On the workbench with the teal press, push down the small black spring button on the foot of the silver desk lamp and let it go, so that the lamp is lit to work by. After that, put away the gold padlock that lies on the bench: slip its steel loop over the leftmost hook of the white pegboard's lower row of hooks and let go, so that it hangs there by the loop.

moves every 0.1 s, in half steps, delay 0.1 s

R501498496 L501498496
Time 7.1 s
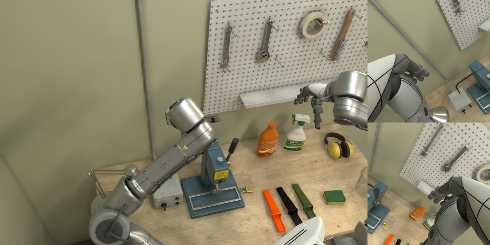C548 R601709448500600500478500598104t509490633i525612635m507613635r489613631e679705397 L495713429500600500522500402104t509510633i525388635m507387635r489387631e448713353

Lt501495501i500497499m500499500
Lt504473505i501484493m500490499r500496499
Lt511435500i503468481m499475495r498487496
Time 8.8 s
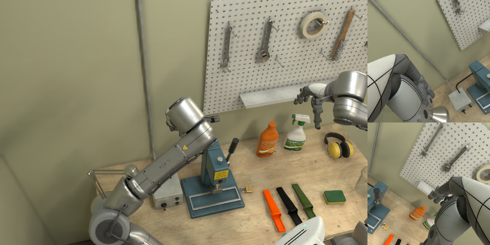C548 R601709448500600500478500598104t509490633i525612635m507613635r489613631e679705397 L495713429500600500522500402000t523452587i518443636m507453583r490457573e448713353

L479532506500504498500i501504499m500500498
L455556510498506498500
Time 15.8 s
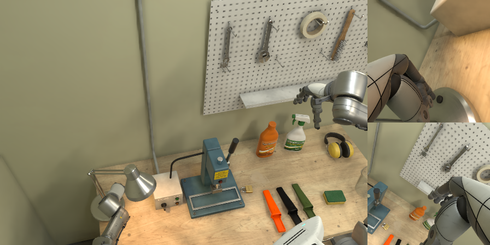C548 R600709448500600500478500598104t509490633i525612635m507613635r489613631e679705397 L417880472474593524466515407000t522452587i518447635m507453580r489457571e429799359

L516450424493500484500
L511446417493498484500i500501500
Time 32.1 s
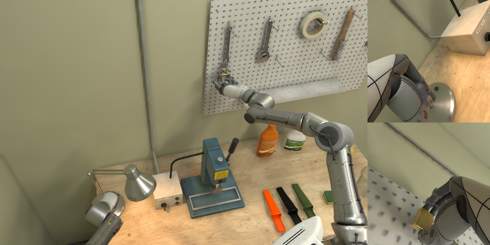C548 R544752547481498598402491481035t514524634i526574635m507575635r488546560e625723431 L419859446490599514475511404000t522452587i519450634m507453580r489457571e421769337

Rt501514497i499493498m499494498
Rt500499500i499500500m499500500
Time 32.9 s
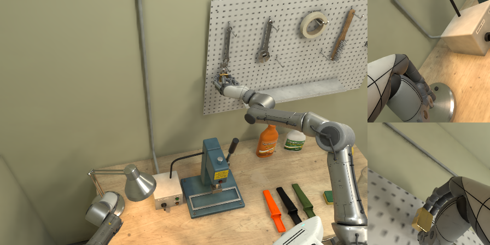C548 R545752546481498598402491481039t514521633i526577635m507577636r488546560e625722431 L419859446490599514475511404000t522452587i519450634m507453580r489457571e421769337

R511498461t498490501i500512500m500511500r501497507e516484491
R517496442t498490500i500512500m500511500r501497507e531474483
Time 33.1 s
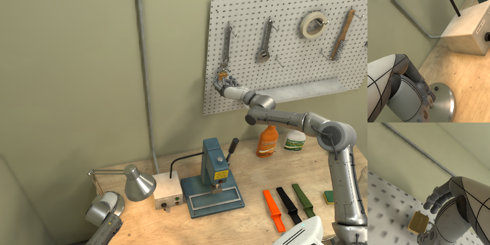C548 R545752543481498598402491481050t513517634i526583635m507583635r489545563e626721430 L419859446490599514475511404000t522452587i519450634m507453580r489457571e421769337

R520492424t499493500i500509500m500508500r501499506e535462474
R524492413m500505500r500500504
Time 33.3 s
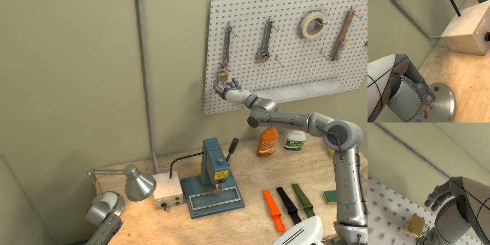C548 R546752537481498598402491481063t512511634i526590635m507590635r489543567e629718428 L419859446490599514475511404000t522452587i519450634m507453580r489457571e421769337

R522492415
R518494426
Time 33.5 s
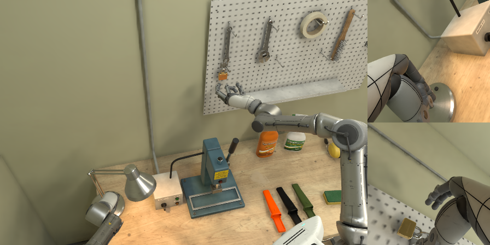C548 R549751528481498598402491481069t512508634i526593635m507593635r489543570e633712424 L419859446490599514475512404000t522452587i519450634m507453580r489457571e421769337

R513496452r500500501
R508498477
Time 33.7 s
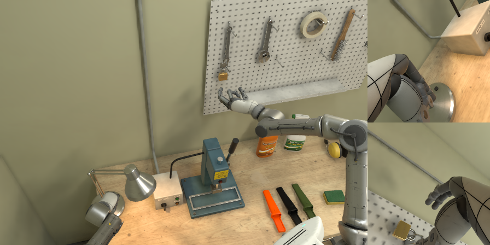C548 R550750521481498598402491481069t512508634i526593635m507593635r489543571e636708420 L419859445490598514475512404000t522452587i519450634m507453580r489457571e421769337

hold
hold
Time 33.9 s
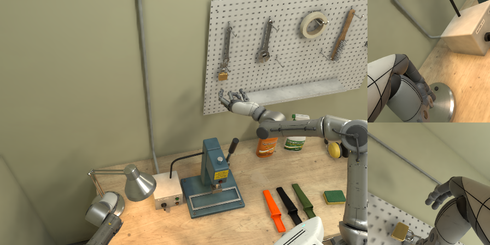C548 R550750520481498598402491481069t512508634i526593635m507593635r489543571e637706419 L419859446490599514475511404000t522452587i519450634m507453580r489457571e421769337

hold
hold
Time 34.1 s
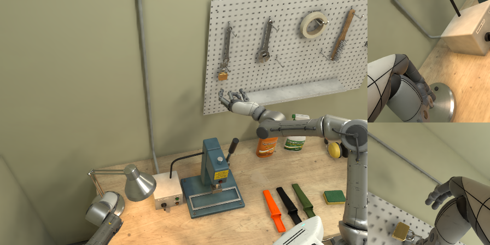C548 R550751520481498598402491481069t512508634i526593635m507593635r489543571e637706418 L419859446490599514475511404000t522452587i519450634m507453580r489457571e421769337

hold
R503494496
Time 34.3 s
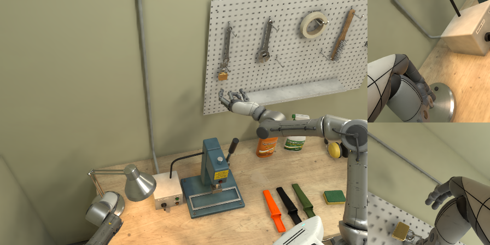C548 R550751520481498598402491481069t512508634i526593635m507593635r489543571e637706418 L419859446490599514475511404000t522452587i519450634m507453580r489457571e421769337

hold
hold
